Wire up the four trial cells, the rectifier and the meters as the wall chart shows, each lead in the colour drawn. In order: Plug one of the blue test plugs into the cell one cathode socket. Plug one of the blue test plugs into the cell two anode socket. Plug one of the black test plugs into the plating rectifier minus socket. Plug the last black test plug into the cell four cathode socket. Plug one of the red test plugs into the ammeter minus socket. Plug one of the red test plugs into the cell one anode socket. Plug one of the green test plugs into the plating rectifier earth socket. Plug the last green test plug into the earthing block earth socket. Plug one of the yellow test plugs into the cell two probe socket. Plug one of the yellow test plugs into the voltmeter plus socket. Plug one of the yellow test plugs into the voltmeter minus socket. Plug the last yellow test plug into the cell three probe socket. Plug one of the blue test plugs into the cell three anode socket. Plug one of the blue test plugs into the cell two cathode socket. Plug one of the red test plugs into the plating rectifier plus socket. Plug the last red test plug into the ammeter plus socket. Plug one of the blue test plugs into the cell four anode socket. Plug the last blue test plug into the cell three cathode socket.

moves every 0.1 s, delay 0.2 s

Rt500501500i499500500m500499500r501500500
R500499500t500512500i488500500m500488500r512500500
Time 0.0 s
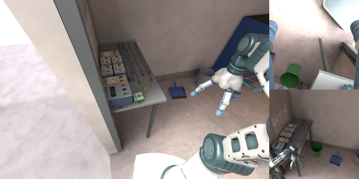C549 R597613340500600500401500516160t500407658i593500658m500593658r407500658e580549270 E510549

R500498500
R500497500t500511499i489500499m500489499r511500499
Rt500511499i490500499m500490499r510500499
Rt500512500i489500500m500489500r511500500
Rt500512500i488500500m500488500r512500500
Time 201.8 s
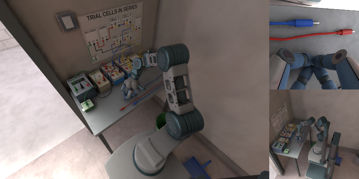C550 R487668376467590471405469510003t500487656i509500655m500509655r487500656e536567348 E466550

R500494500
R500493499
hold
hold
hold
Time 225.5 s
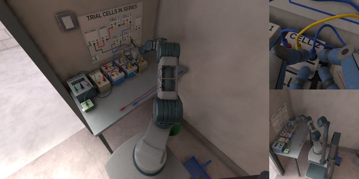C550 R487644460436565541577548543029t500477658i523500658m500525658r478500658e538577372 E466550

R519475475511476484500m500498500
R511481464512470482500m500497500
R505488454513466481500m500497499
R501494445513464482500
R499498441513462484500
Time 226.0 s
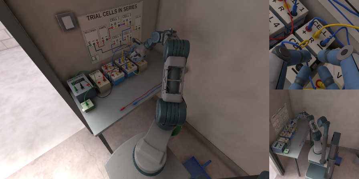C550 R496633446440575529559517579025t500479658i522500658m500523658r479500657e544570364 E466550

R497501440512461486500e504485470
R496503440511460487500e503488470
R496505439510460489500
R496507440509459491500
R496509440509458493500
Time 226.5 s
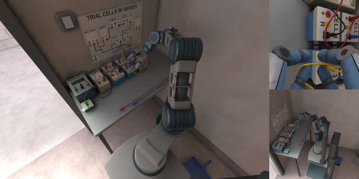C550 R496633415448585510495485599024t500479658i522500658m500521657r479500657e546559348 E466550

R496510440508458494500
R496511440507458496500
R495513442506458498500
R494516447504461500500
R493518453503465501500
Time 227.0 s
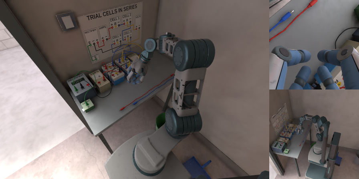C550 R496638383458590489428475564024t500479658i522500658m500521657r479500657e547554333 E466550

R492522465502472502500
R490525476501479502500
R491523486501487502500e494507507
R492517492501492501500e496507504
R496509496
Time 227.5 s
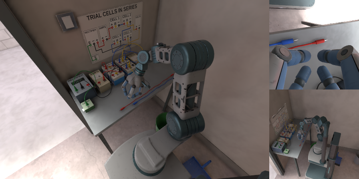C550 R492648364466590474407470520024t500479658i522500658m500521657r479500657e544554330 E466550

R498503499500499500500
hold
hold
hold
R496502497
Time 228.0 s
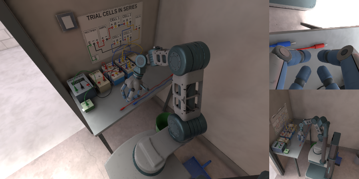C550 R490652361467590472406469513024t500479658i522500658m500521657r479500657e543556331 E466550

R491505493
R487507489
R485509488
R484510487
R485511488
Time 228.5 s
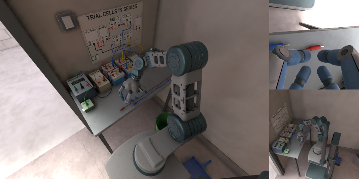C550 R487654359467590472406469513024t500479658i522500658m500521657r479500657e541556331 E466550

R489512491
R494515495
R497515498
R499514500
R500513500
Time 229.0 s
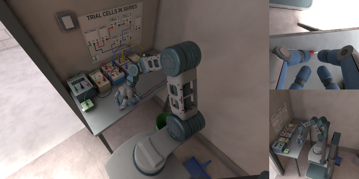C550 R481662353467590472406469513024t500479658i522500658m500521657r479500657e537557332 E466550

R500510500t500506500i494500500m500495500r505500500
R500507500
R500505500t500505499i494500499m500495500r505500500
R500503500t500503499m500497499r503500499
R500502500t500507497i490500496m500491496r509500496
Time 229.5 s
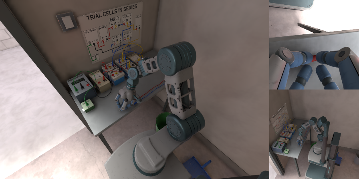C550 R481667353467590472406469513015t500484658i517500658m500517657r482500658e535559334 E466550

R500502500t500510495i486500493m500487493r514500493
R500502500t500505498i493500497m500494497r507500497
R500503500t500503498i498500498m500498499r505500497
R500504500t500504498i497500498r506500497
R500505500i496500498m500497499r507500497
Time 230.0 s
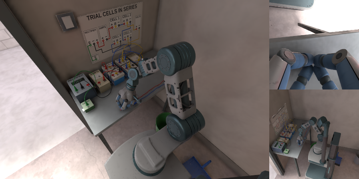C550 R481668353467590472406469513005t500487657i511500656m500511655r486500657e535559335 E466550

R500505500t500506497i493500496m500494497r510500495
Rt500509495i487500493m500488493r515500492
Rt500512494i484500491m500485491r518500490
Ri485500491
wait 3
R500503500
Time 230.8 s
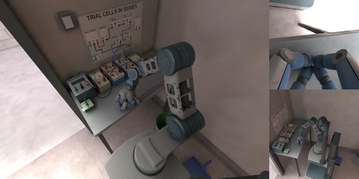C550 R480668354467590472406469513003t500488656i510500655m500510654r486500656e534559335 E466550

R500501500
R500498500
R500495500
R500494500t500510495i488500493m500490494r516500491
R500496500t500506497i494500496m500496497r510500495
Rt500504498i496500498m500498499r507500497
hold
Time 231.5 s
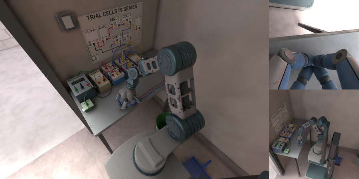C550 R481667353467590472406469513003t500488656i510500655m500510654r486500656e535558334 E466550

hold
Rm500496498r508500496
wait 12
R500492500500500501500t500506497i493500496m500494497r511500495
R499483500501499501500t500511494i486500491m500487492r518500490
R497475501504497502500t500514492i482500488m500483489r522500487
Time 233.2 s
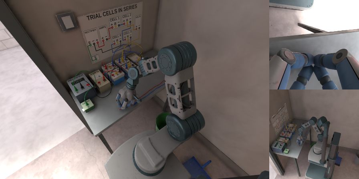C550 R481666353467590472406469513005t500487656i511500655m500511655r485500657e535558334 E466550

R492470503508494503500i482500489
R486469507513490505500m500484490r522500486
R479471510518487506500t500515491i480500487m500482488r525500484
R474473513522484506500t500519488i476500483m500477484r529500480
R471474515525483506500t500522486i472500479m500473481r533500476
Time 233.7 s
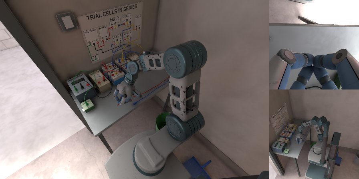C550 R477653355464591480407463501003t500488656i509500654m500509654r485500657e539554326 E466550

R469476516526482505500t500524483i468500474m500470476r537500471
R469478515526482504500t500527481i465500470m500467472r541500466
R468479515527482502500t500529478i462500465m500464467r544500461
R468479516528483501500
R468480517528483500500
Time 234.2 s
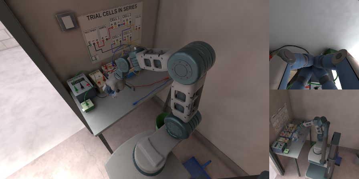C550 R462640363457590507418464456001t500488656i509500654m500508653r485500657e539550317 E466550

R468482517528484499500
R467483517528485497500e484503500
R466484517529485496500
R466486517529486495500
R467490517529487494500
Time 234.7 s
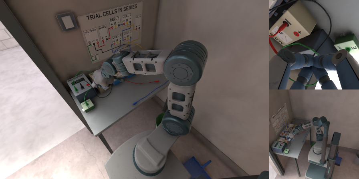C550 R444630373450579536438496422000t500489656i509500654m500508653r485500657e535550316 E466550

R470497515527489493500
R474504511525491493500
R479514509522493494500
R485523506518494494500
R490526502514495495500
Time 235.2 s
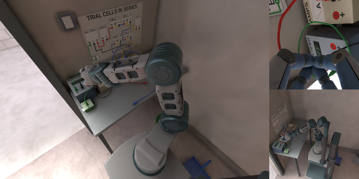C550 R429625381447563557457538418000t500489656i509500654m500508653r485500657e521553319 E466550

R494526500511497497500
R496521500507498498500t500525482i467500472m500470474r539500468
R497516500505499498500t500520487i473500480m500476482r533500476
R499509500t500515492i480500487m500483489r526500484
Rt500513493i483500489m500486491r523500486
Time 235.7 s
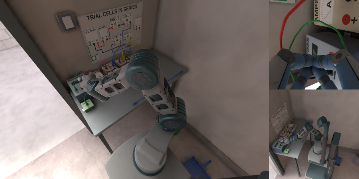C550 R422636383445549568469563429000t500489655i509500654m500508653r485500657e507559320 E466550

hold
hold
hold
R501502500502500498500
R501504500503500496500
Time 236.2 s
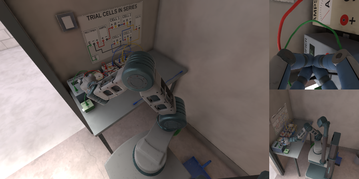C550 R422639383446548569470565430002t500488656i509500655m500509654r485500657e504560319 E466550

R500505500
R500504500501500498500
R501503501
R500503500e501504498
R500503500
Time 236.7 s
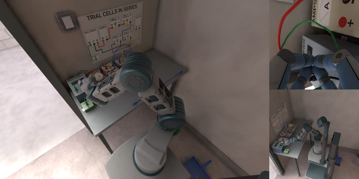C550 R422640383448548570473568432002t500488656i509500655m500509654r485500657e503561319 E466550

R500502499
R499502500
R500503500
Rt500517490i478500485m500480486r527500482
R500502500500500500500t500520487i473500480m500476482r532500477
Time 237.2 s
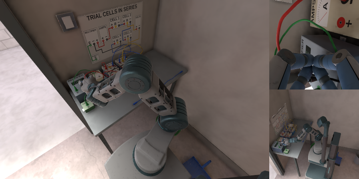C550 R422642383448548570473569433002t500488656i509500655m500509654r485500657e502562319 E466550

Rt500523484i469500476m500472478r536500473
Rt500526482i466500472m500468474r539500469
R500501500499500499500t500532475i459500460m500461463r547500456
R500500499495501496500t500534473i457500456m500459459r549500452
R500500498491501493500t500534472i457500455m500459458r549500451
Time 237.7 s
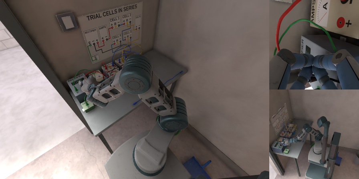C550 R422642383448548570473569433000t500488656i509500654m500508653r486500657e502563319 E466550

R500499498489501491500
R501499498489501491500
R500502498
R500504498497500498500
R501507498
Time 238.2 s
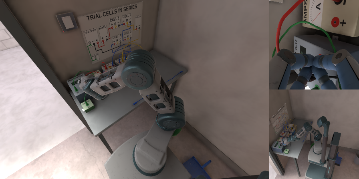C550 R423641382455563564479562424000t500489656i509500654m500507653r485500657e505559321 E466550

R501509498
R500509498
R501510498
R500510498
R500510498
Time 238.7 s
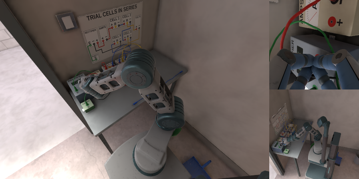C550 R423643382456564563479561423000t500489656i509500654m500507653r485500657e504559322 E466550

R500510498
hold
hold
hold
hold
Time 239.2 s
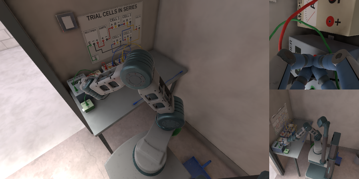C550 R423644382456564563479561423000t500489656i509500654m500507653r485500657e503560322 E466550

hold
R501508498
R501509498
R501506499
R501503499499500498500
R500501500500500499500
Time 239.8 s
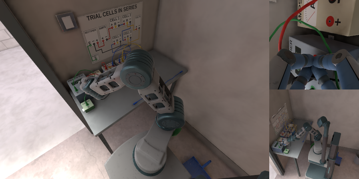C550 R423644382456564563479561424000t500489656i509500654m500507653r485500657e503560322 E466550

R500500500500500500500m500460459
Rt500525482i465500470m500469473r541500466
Rt500508495i488500492m500491494r519500489
Rt500494501i507500502m500509503r499500499
Rt500492502i509500503m500512505r496500501
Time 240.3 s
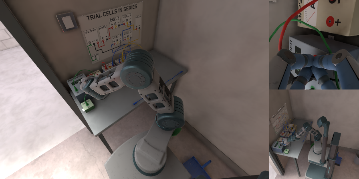C550 R423644382456564563479561424000t500489656i509500654m500507653r485500657e503560321 E466550

R501500501t500492502m500512505r495500501
Rt500494502m500511504r495500501
R500500501t500499501m500510504r495500502
R500499501t500501500i502500501m500511504r495500502
R500498501r495500502
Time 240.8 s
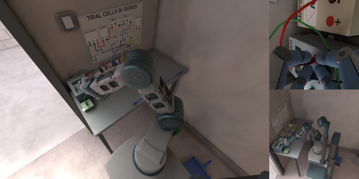C550 R423644382456564563479561423016t500480658i517500657m500515656r483500656e504560322 E466550

R500497500t500499499i503500500m500513503r493500501
R504495495499501501500m500512502r493500501
R508493488498503502500r494500501
R512487484494508504500
R514481483489513507500m500498499r501500500
